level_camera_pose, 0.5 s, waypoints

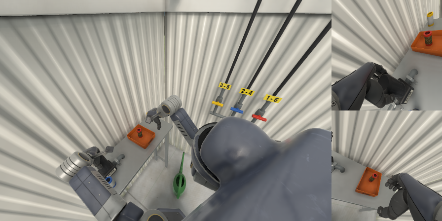R -66 498 423, 0 100 0, -69 0 72, 60, tips 15 9 124, 21 84 125, 4 84 125, -13 84 122, -28 87 109. L -340 576 243, 0 100 -1, 54 0 -84, 47, tips 14 -16 124, 21 -79 125, 3 -77 125, -13 -71 121, -28 -74 109. Base. Camera 723, 0 68 74, 100 0 0
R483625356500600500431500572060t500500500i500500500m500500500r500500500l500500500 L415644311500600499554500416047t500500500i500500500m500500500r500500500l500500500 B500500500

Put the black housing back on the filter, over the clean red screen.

Rm500501500 L415644311500600500447500415032t502469492i499519496m502510497
